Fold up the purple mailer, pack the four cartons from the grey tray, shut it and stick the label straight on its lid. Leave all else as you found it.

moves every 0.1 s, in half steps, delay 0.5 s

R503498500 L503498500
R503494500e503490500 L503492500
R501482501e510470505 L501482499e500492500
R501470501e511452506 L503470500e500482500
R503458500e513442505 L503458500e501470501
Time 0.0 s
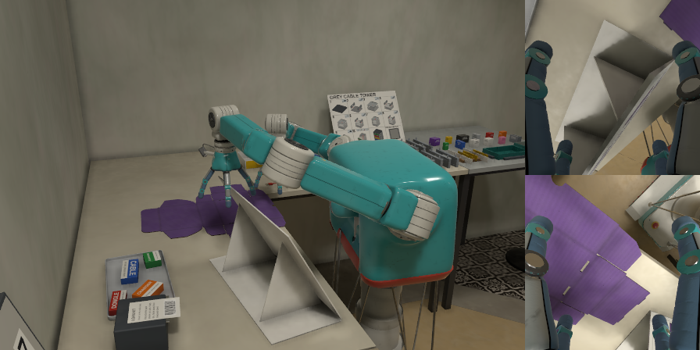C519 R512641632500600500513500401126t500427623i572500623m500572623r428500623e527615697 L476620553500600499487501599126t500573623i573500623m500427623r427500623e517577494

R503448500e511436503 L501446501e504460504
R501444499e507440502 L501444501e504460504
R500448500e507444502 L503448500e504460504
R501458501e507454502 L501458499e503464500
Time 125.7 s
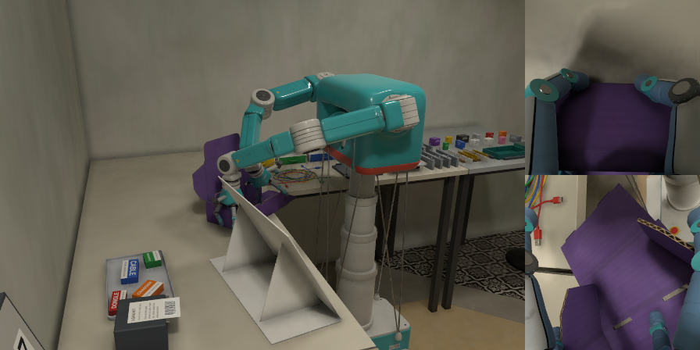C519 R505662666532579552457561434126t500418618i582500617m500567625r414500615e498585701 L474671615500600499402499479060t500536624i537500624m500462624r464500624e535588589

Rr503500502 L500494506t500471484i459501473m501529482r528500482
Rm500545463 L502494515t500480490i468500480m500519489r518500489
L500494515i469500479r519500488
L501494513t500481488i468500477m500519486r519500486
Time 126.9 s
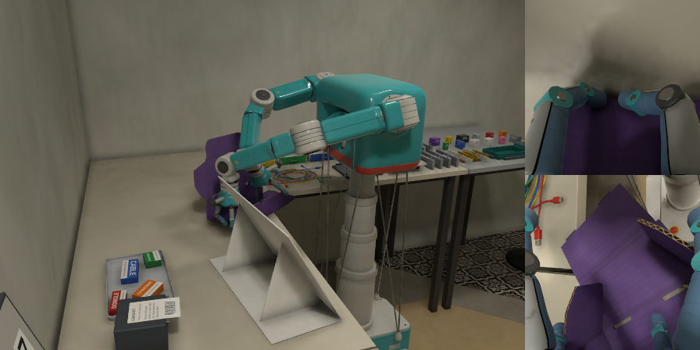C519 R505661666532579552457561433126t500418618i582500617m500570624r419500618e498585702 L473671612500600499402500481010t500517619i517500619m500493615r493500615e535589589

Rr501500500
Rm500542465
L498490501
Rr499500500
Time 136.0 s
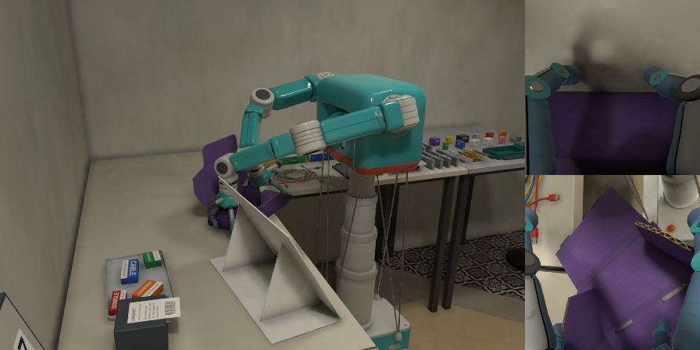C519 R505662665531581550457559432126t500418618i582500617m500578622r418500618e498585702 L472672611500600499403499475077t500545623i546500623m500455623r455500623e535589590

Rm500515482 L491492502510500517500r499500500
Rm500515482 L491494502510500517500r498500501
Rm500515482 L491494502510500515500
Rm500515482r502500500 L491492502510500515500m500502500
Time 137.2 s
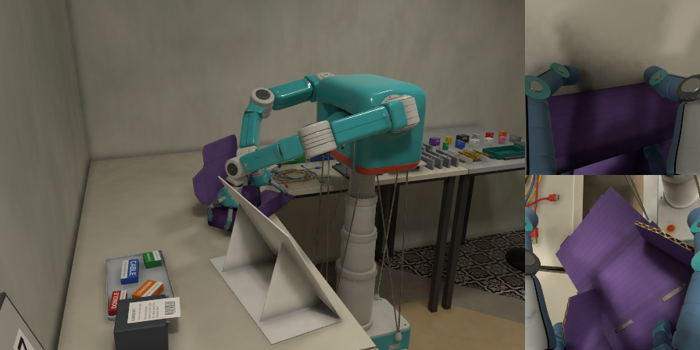C519 R505662665531581550457559432126t500418618i582500617m500578622r419500618e498585702 L467668613469594517407475473078t500545623i545500623m500454623r455500623e541587573

Rm500515482r500500501 Lt500495500i495500500m500501500r505500500
Rm500515482 L497500497m500500499
Rm500515482 Lt500495500i495500500m500500499r505500500
Rm500515482 L498502499t500495500i495500500m500501500r505500500
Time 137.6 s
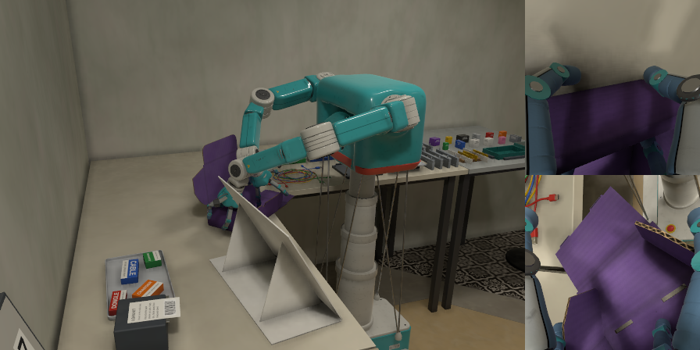C519 R505662665532581550457559432126t500418618i582500617m500578622r418500618e498585702 L466667614465591520409471472077t500545623i545500623m500455623r455500623e542587572

Rm500515482r502500500 Lt500495500i495500500m500501501r505500500
Rm500515482r503500500 Lt500495500i495500500r505500500
Rm500515482 Lt500494500i495500500r506500500
Rm500515482 Lt500494500i495500500r506500500
Rm500515482 Lt500494500i495500500m500500499r506500500
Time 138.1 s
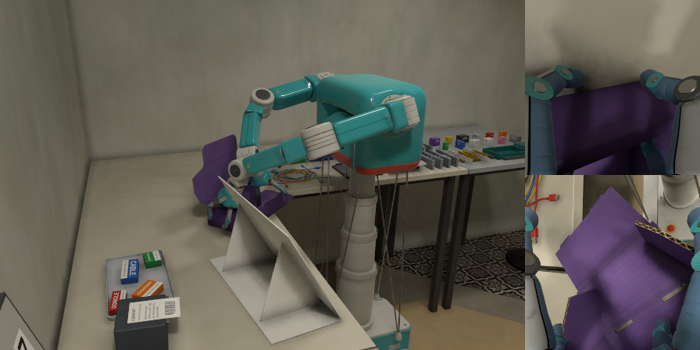C519 R505662665531581550457559432126t500418618i582500617m500578622r417500618e498585702 L466667613465591520409471472073t500540623i541500623m500454623r459500623e542587572

Rm500515482r500500501 Lt500494500i495500500r506500500
Rm500515482 Lt500494500i495500500r501500500
Rm500515482 Lt500494500i495500500r500500499
Rm500515482 Lt500494500i495500500m500500501
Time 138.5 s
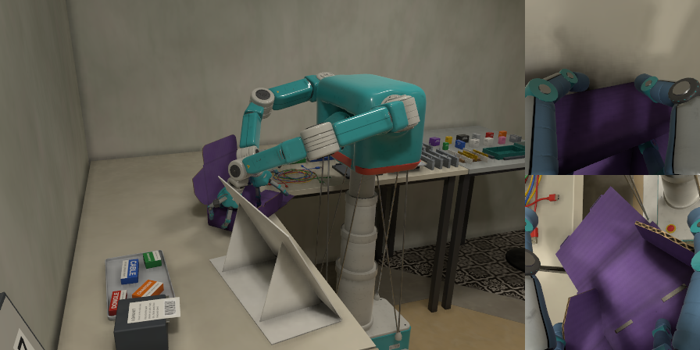C519 R505662665531581550457559432126t500418618i582500617m500578622r419500617e498585702 L466667613465591520409471472066t500533623i535500623m500454623r465500624e542587572

Rm500515482 Lt500494500i495500500
Rm500515482 Lt500494500i495500500
Rm500515482r502500501 Lt500494500i495500500
Rm500515482 Lt500494500i495500500
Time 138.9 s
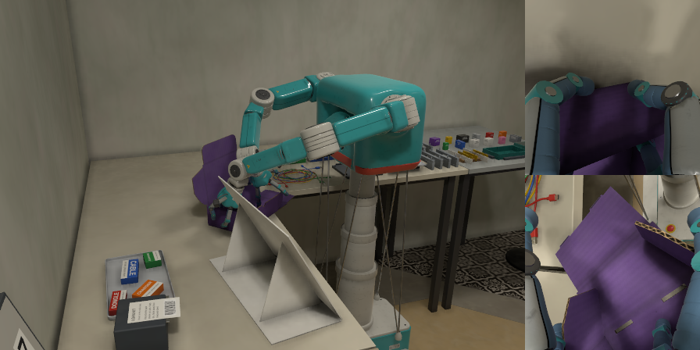C519 R505662665532581550457559432126t500418618i582500617m500578622r418500617e498585702 L466667613465591520409471472060t500527623i530500623m500454623r468500624e542587572

Rm500515482 Lt500494500i494500500
Rm500515482 Lt500494500i494500500
Rm500515482 Lt500499499i494500500
Rm500515482 Li494500500
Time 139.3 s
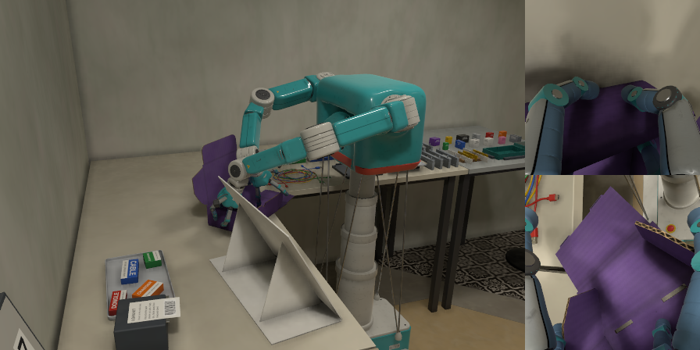C519 R505662665531581550457559432126t500418618i582500617m500578622r418500618e498585702 L466667613465591520409471472052t500519624i524500623m500453623r467500623e542587572

Rm500515482 Li494500500
Rm500515482 Li494500500
Rm500515482 Lt500497498i495500497m500504499r505500499
Rm500515482 Lt500486493i481500488m500522496r521500493
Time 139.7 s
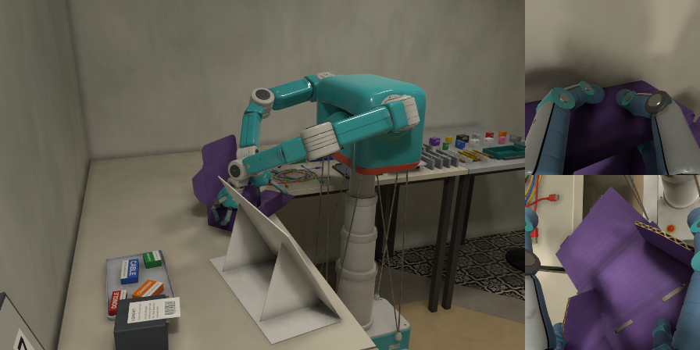C519 R505662665531581550457559432126t500418618i582500617m500578622r418500618e498585702 L466667613465591520409471472047t500513624i518500624m500453624r467500623e542587572

Rm500515482 Lt500480488i472500479m500532491r530500487
Rm500515482 Li473500480m500529491r528500487
Rm500515482 Lt500485489i475500481m500519493r522500489
Rm500515482 Lt500484488i473500478m500511497r522500488
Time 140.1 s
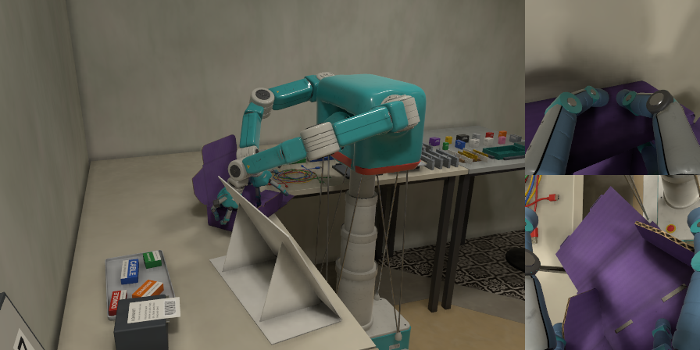C519 R505662665531581550457559432126t500418618i582500617m500578622r418500618e498585702 L466667613465591520409471472047t500514623i513500624m500454624r467500623e542587572

Rm500515482 L502498507t500483487i472500476m501511496r522500487
Rm500515482 L502500507m501511496r522501487
Rm500515482 Li472501476m501511495r522501487
Rm500515482 L500500506i473501476m502511495r522501487
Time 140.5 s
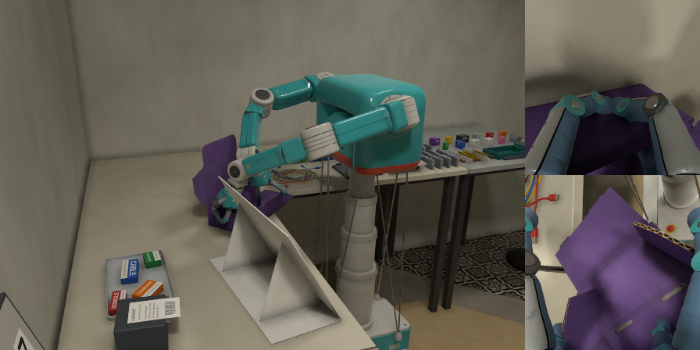C519 R505662665532581550457559432126t500418618i582500617m500578622r418500618e498585702 L466668612465591520409471472013t500506619i506500620m500479618r480500620e542587572

Rm500515482 Lt501483487i473501476m502511494r521502487
Rm500515482 L500502506t501483487i473502477m502511494r521502487
Rm500515482 Lt501483487i473502477m503511494r521502487
Rm500515482 Lt501484487i473502477m503512494r521502487
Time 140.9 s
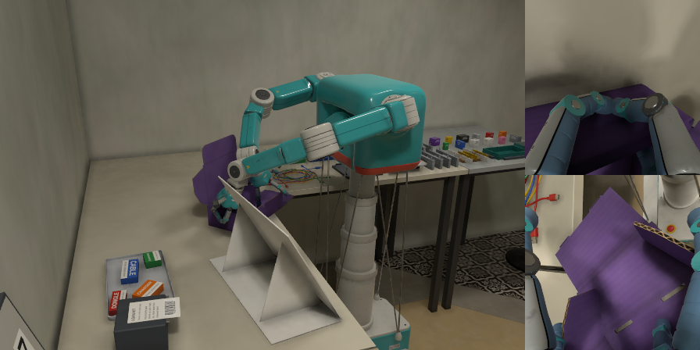C519 R505662665532581550457559432126t500418618i582500617m500578622r418500618e498585702 L466668612465591519409471472012t500506619i506500620m500481618r481500620e542587572

Rm500515482 L500504506t501483487i473502477m503512494r521503487
Rm500515482 Lt501483487i473502477m503512494r521503487
Rm500515482 Lt501483488i473503477m504512494r521503488
Rm500515482 L500506506t501483487i473503477m504512493r521503487
Rm500515482 Lt501483487i473503477m504512493r521503488
Rm500515482 Lt501483487i473503477m504512493r521504488
Rm500515482 L500508506t501483487i473503477m504512493r520504488
Rm500515482 Lt501483487i473503478m505512493r520504488
Rm500515482 Lt502483487i474504479m505512493r520504488
Rm500515482 Lt502483487i474504479m505512494r520504489
Rm500515482 Lt502483487i474504479m505512494r520504489
